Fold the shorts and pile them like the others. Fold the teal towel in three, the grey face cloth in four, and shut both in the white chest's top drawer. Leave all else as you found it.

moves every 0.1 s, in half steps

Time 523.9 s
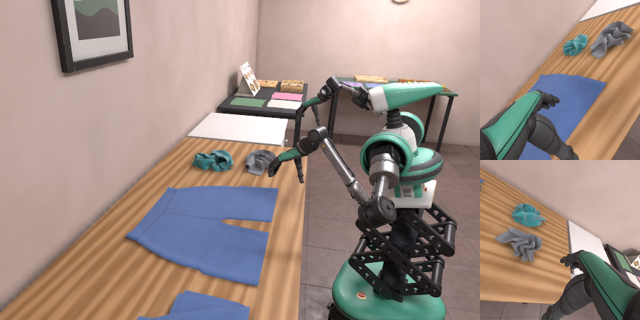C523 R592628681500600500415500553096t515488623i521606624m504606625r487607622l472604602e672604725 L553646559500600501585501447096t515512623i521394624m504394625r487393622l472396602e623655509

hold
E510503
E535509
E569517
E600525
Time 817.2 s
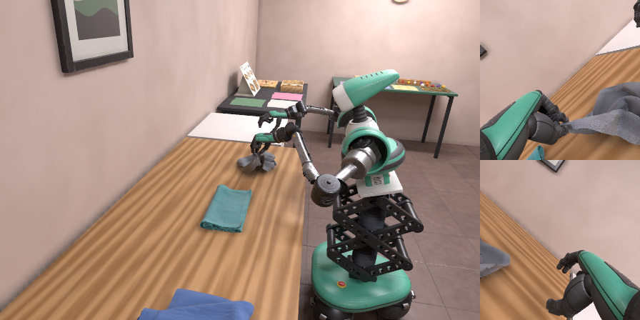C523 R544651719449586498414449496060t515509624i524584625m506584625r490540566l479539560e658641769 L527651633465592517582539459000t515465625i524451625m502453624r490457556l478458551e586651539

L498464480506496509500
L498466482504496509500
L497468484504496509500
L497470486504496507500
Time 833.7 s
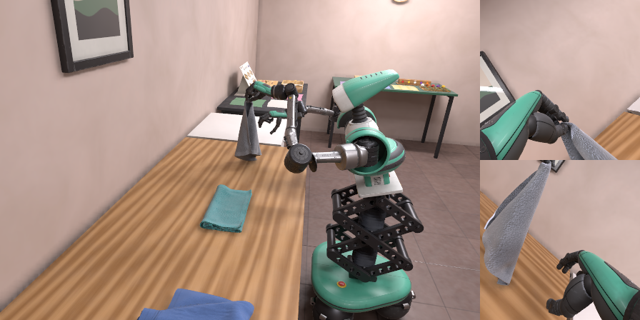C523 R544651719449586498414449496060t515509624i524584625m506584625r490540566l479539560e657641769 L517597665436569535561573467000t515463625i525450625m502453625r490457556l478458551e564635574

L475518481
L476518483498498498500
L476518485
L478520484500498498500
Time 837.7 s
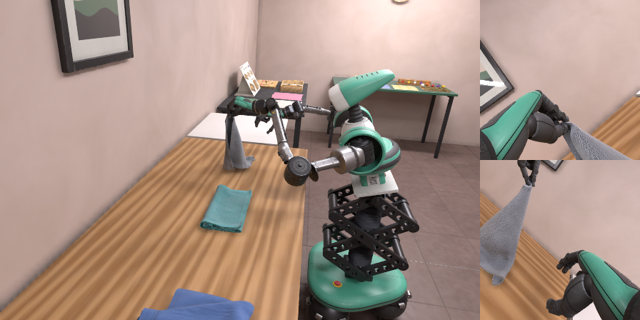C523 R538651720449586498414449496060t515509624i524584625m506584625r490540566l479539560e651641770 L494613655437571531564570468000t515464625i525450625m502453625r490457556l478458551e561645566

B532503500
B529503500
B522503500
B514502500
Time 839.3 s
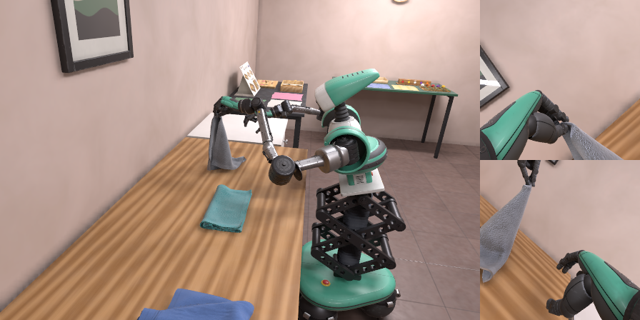C523 R524651721449586498414449496060t515509624i524584625m506584625r490540566l479539560e638641771 L481613657437571531564570468000t515464625i525450625m502453625r490457556l478458551e548645567

L484514493500500498500
L477520491
L477522491500500498500
L477524489498500498500
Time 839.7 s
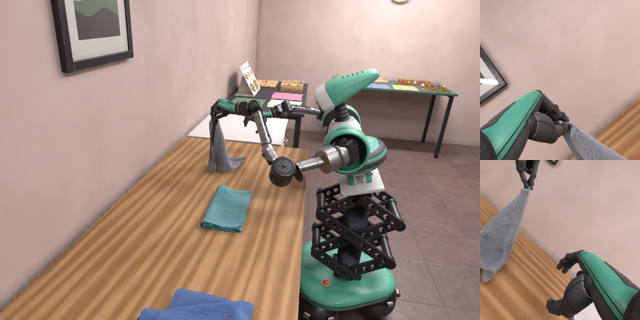C523 R524651721449586498414449496060t515509624i524584625m506584625r490540566l479539560e638641771 L477617655438572531565569468000t515464625i525450625m502453625r490457556l478458551e549646566

L477522489498500498500
L475524489500500498500
L476526491499500496500
L476528491
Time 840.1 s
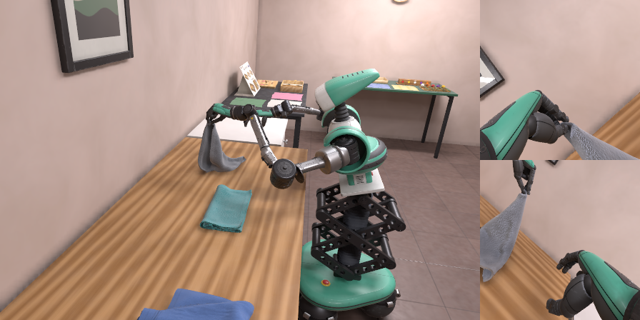C523 R524651721449586498414449496060t515509624i524584625m506584625r490540566l479539560e638641771 L472622653439574530566568467000t515464625i525450625m502453625r490457556l478458551e549648565

L475528489498500498500
L475530489500498498500
L475530489499498496500
L477530491499498496500
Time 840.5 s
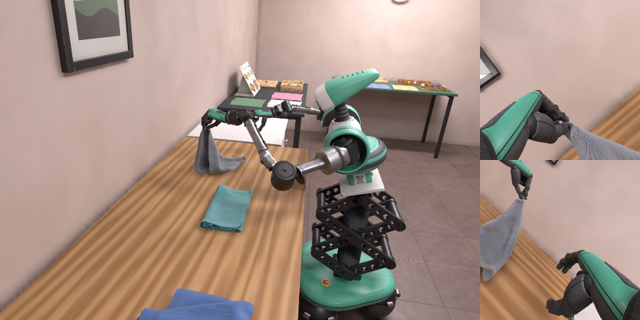C523 R524651721449586498414449496060t515509624i524584625m506584625r490540566l479539560e638641771 L467627651440575529567566468000t515464625i525450625m502453625r490457556l478458551e550650565

L477528489497498497500
L477528489
L477528491498498498500
L477530491499498496500
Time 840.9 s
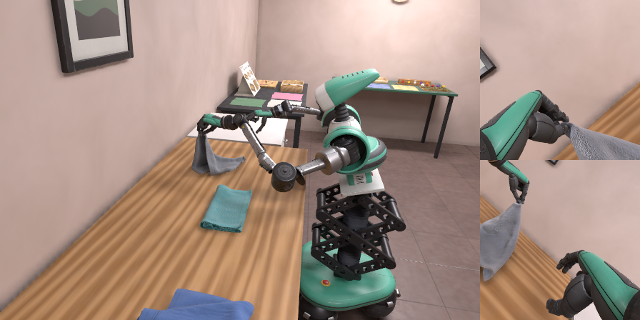C523 R524651721449586498414449496060t515509624i524584625m506584625r490540566l479539560e638641771 L462634649442577527569564467000t515464625i525450625m502453625r490457556l478458551e550651565

L480528492
L482526492500500498500
L482524494498498498500
L484524493e500498498
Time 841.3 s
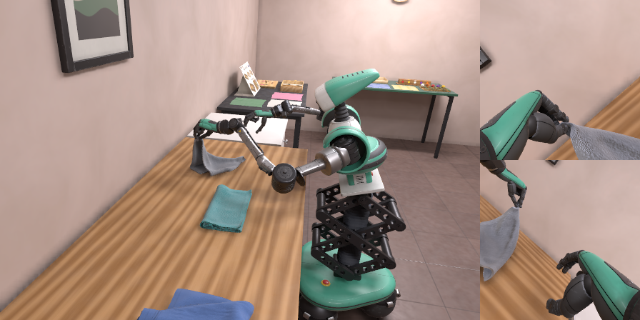C523 R524651721449586498414449496060t515509624i524584625m506584625r490540566l479539560e638641771 L458639647443578526571563467000t515464625i525450625m502453625r490457556l478458551e551653565

L486522493500498498500e500498498
L490514494
hold
hold
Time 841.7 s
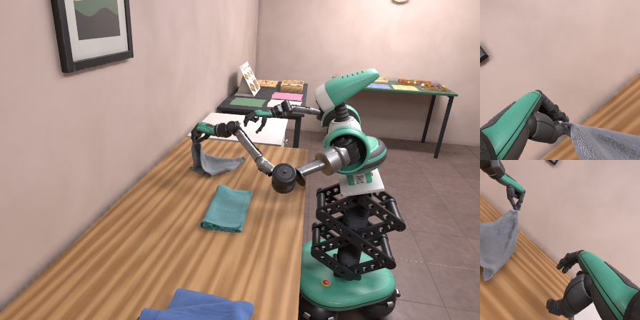C523 R524651721449586498414449496060t515509624i524584625m506584625r490540566l479539560e638641771 L456643646443579525572562468000t515464625i525450625m502453625r490457556l478458551e551653565

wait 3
R500500498t500502500i500499500
R497502484499500496500t500508500i500493500m500494500
R493504467501502494500t500513500i500488500m500488500
R489504457500502492500t500511500i500488500m500488500
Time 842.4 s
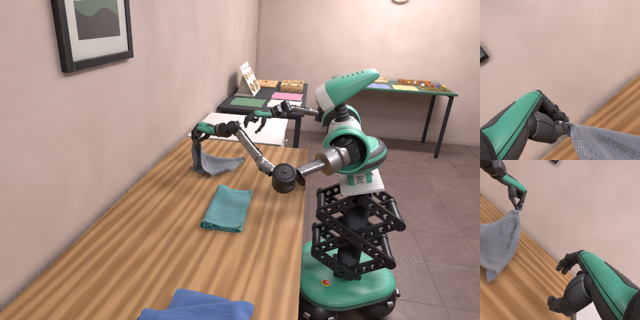C523 R524652719451587498413451496052t515514624i524580625m506581625r490540566l479539560e633644771 L456643646443579525572562468000t515464625i525450625m502453625r490457556l478458551e551653565

R488506453500504492500t500502500i500499500m500499500
R486506454500504492500t500508499i500497500m500498499r500501498l500501498
R488510452500502490500t500502500m500497500r500501500l500501500
R486510452500502490500t500503500i500497500m500497500
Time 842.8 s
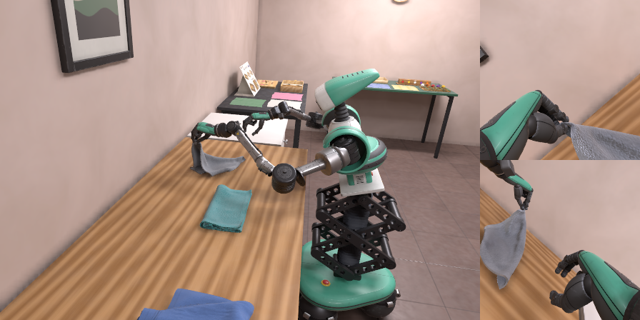C523 R521654709457590499410457498033t515525624i524571625m506573625r490541565l479540559e620652767 L456643646443579525572562468000t515464625i525450625m502453625r490457556l478458551e551653565

R483510450500504490500t501509498i499494499m500493499r500500498l500500498
R483512448500504490500t500501500i500499500m500499500r500499500l500499500
R482514447500502490500t500497501
R482516447500502490500
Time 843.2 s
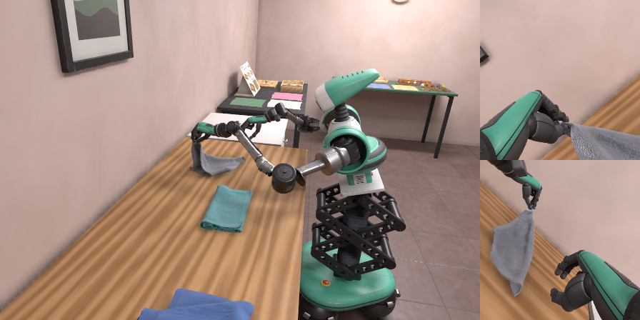C523 R518657698464593500407464500028t515526624i524569625m506570625r490540565l479539559e607656760 L456643646443579525572562468000t515464625i525450625m502453625r490457556l478458551e551653565

R482516447500504490500i500501500
R480518447500504490500
R481518449500504490500
R481520449499504488500e452498459
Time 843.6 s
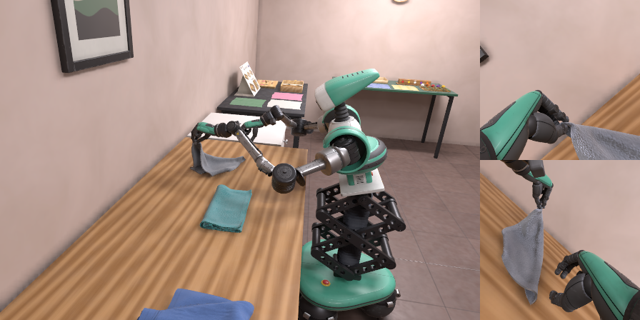C523 R514661688471596501404471503031t515524625i524570625m506570625r490540566l479539559e595658751 L456643646443579525572562468000t515464625i525450625m502453625r490457556l478458551e551653565

R481518449499504488500
R478520447500506490500
R476522448498508490500
R474522446498508490500
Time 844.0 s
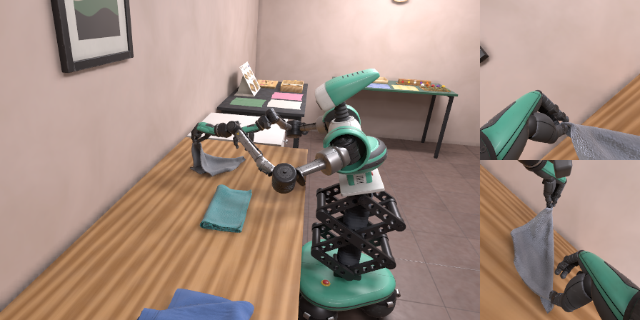C523 R510665677479598502402479507031t515524625i524570625m506570625r490540566l479539559e586658741 L456643646443579525572562468000t515464625i525450625m502453625r490457556l478458551e551652565

R475522448498508490500
R477526450498508490500
R478526454498508492500
R479528460500508492500
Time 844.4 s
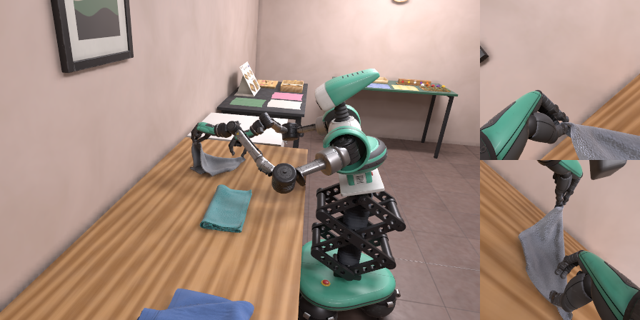C523 R506670668485599501402485512031t515524625i524570625m506570625r490540566l479539559e579659730 L456643646443579525572562468000t515464625i525450625m502453625r490457556l478458551e551652565

R481528467500508492500
R484532475499508494500
R488532482499506496500
R491538488
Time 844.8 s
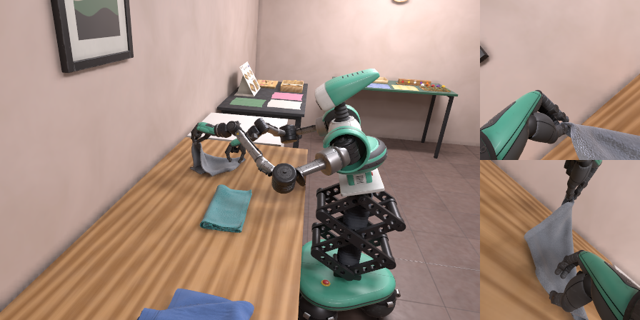C523 R502677661491600502402491518031t515524625i524570625m506570625r490540566l479539559e576660723 L456643646444579525572562468000t515464625i525450625m502453625r490457556l478458551e551652565

R492536491e502508498
R497526495
hold
hold
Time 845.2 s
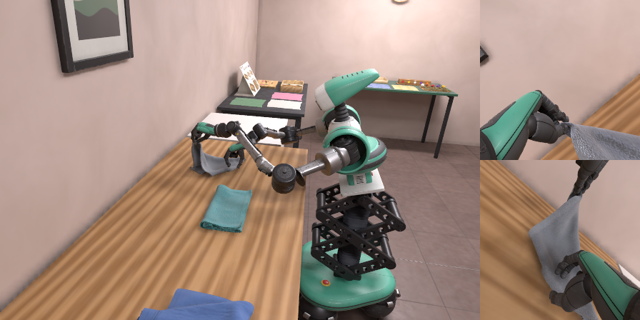C523 R501682660491600502402491518031t515524625i524570625m506570625r490540566l479539559e576661723 L456643646444579525572562468000t515464625i525450625m502453625r490457556l478458551e551653565

R500498502
hold
hold
hold
R502502500
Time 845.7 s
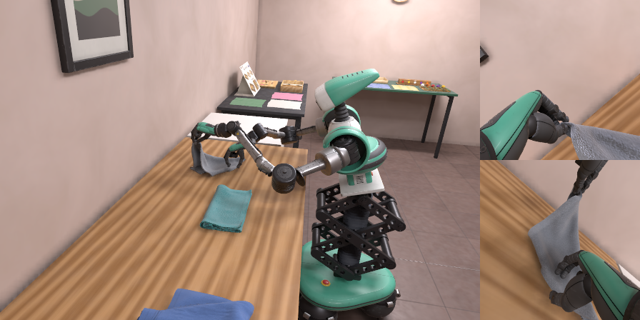C523 R501682660491600502402491518031t515524625i524570625m506570625r490540566l479539559e577661723 L456643646444579525572562468000t515464625i525450625m502453625r490457556l478458551e551653565

R502506500
R500510500
R500512500
R500510500
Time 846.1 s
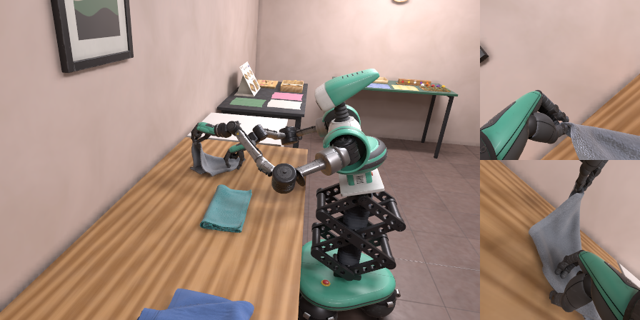C523 R501684660491600502402491518031t515524625i524570625m506570625r490540566l479539559e577662723 L456643646443579525572562468000t515464625i525450625m502453625r490457556l478458551e551653565

R502508500
R500508500t500499500
hold
R500506500
hold
Rt500498500m500500501
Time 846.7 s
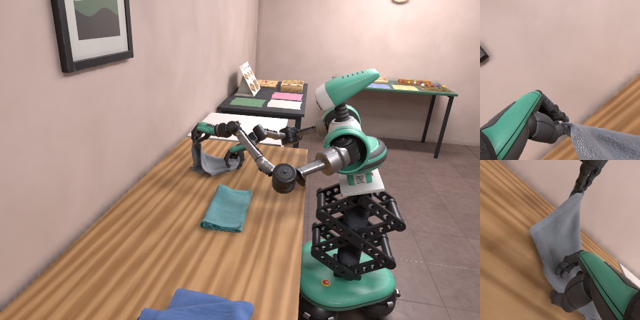C523 R501684660491600502402491518031t515524624i524570625m506570626r490540566l479539559e577662723 L456643646443579525572562468000t515464625i525450625m502453625r490457556l478458551e551653565

R500506500500500500500
hold
R500504500m501500500
hold
Rt500498501
Rm500501500
hold
Rt500501500i500499500m500497500
R498506500t500505500i500496500m500495500
R496506501500498498500m500495500
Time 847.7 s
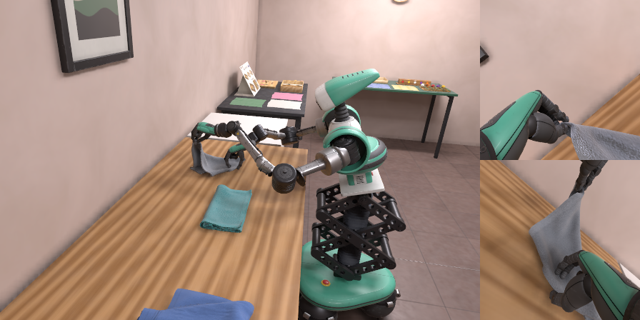C523 R501684660491600502402491518030t515524624i524569625m507569625r490540566l479539559e577662723 L456643646443579525572562468000t515464625i525450625m502453625r490457556l478458551e551653565

R492506502t500505500i500496500m499495500
R490504502500500500500t500506500i500496501m499495500
R492504502m500495500
R492504502t500506500i500495500m500495500
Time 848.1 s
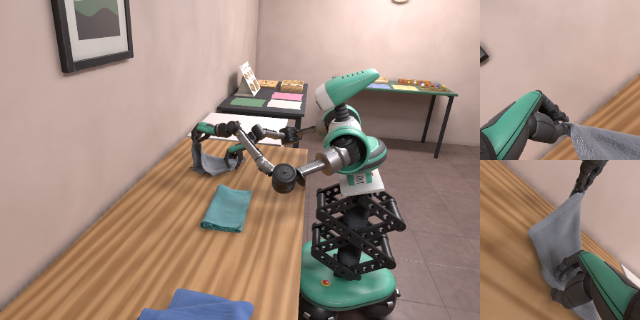C523 R500684660492600501402492517019t515529625i524564626m506562625r490540566l479539559e577662722 L456643646443579525572562468000t515464625i525450625m502453625r490457556l478458551e551653565

R492506502t500506500i500494500m500495500
R492504502t500506500i500494500m500495500
R494504501t500507500i500494500m500495500
R494506501t500507500i500493500m500495500
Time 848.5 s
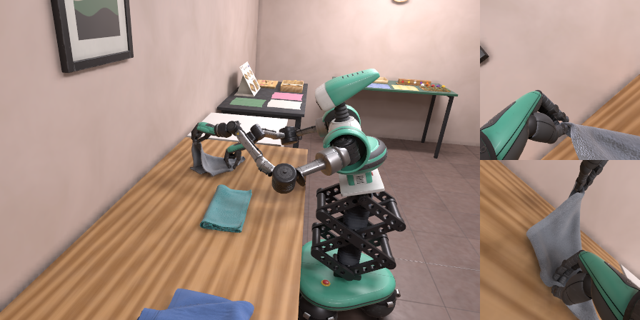C523 R498684661492600501402491518006t515535625i524556626m506555625r490540566l479539559e576661722 L456643646443579525572562468000t515464625i525450625m502453625r490457556l478458551e551653565

R496506501t500507499i500493499m500495500
R496506501t500510499i500493499m500494500
Rt500506498i500494498m500493499
Rt501512497i499496499m500496498
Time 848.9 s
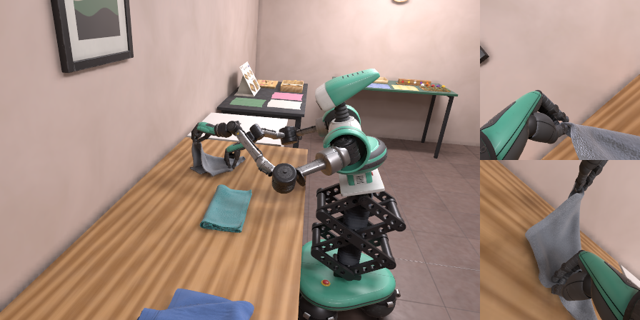C523 R497684661491600501402491518002t515535627i525551626m507552627r490540566l479539559e576661722 L456643646443578525572562468000t515464625i525450625m502453625r490457556l478458551e551653565

Rt501521493i497493497m499493495r500501498l500501498
Rt502528490i496490496m498490494r500500497l501500497
Rt503529489i497489496m498489494r500500497l501501497
Rr500500497l501501498
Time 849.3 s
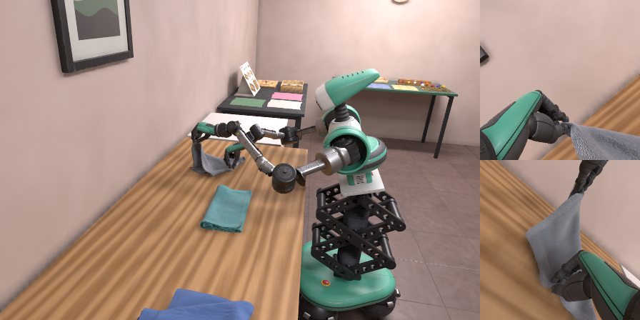C523 R497684661491600501402491518000t514536626i524550626m505552626r490540563l479539557e576661722 L456643646443579525572562468000t515464625i525450625m502453625r490457556l478458551e551653565

Rr500500497l500500498
Rr500500497l500500498
Rr500500497l500500498
Rr500501497l500501498
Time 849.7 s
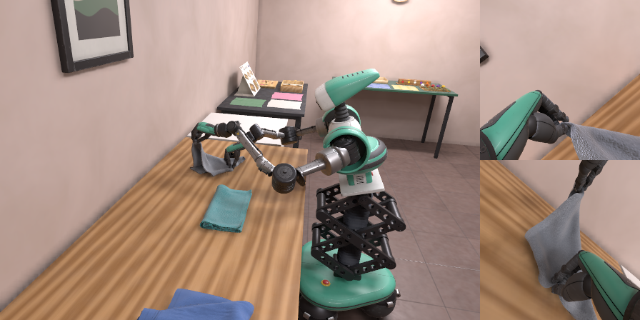C523 R497684661491600501402491518000t515536626i525548625m504551625r490540559l479540554e576661722 L456643646443579525572562468000t515464625i525450625m502453625r490457556l478458551e551653565

Rl500501498
R502504500r500501498l500501498
R502496500r500501499
R504486499l500501499
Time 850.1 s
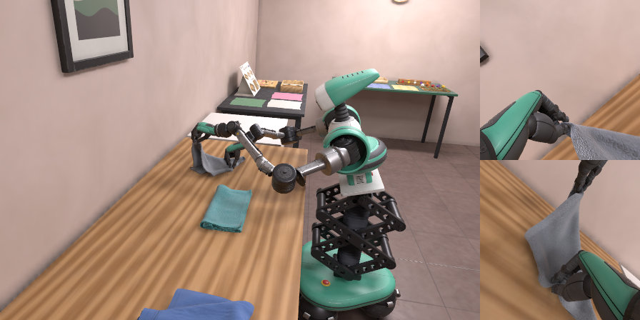C523 R497683661492600501402492518000t515536626i525548625m504550625r490541557l478541551e576661722 L456643646444579525572562468000t515464625i525450625m502453625r490457556l478458551e551653565

R504478499502498502500r499501499
R505472503501496504500r499501499
R506470507501494506500r500501499
R508470509502494508500r500501499
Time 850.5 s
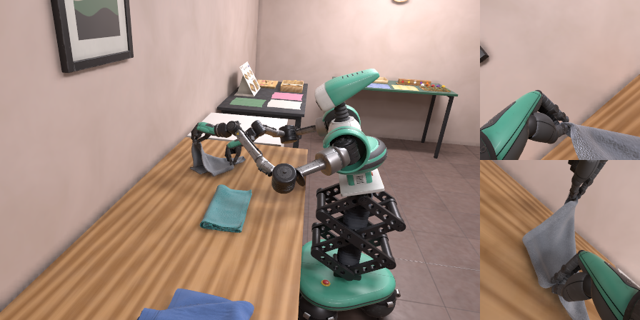C523 R498678662489599502402489515000t515536626i525548625m504550625r490542556l478542551e576660723 L456643646443579525572562468000t515464625i525450625m502453625r490457556l478458551e551653565

R508472510502494508500
R509472512502494508500
R511474512500492508500
R511476514502492508500
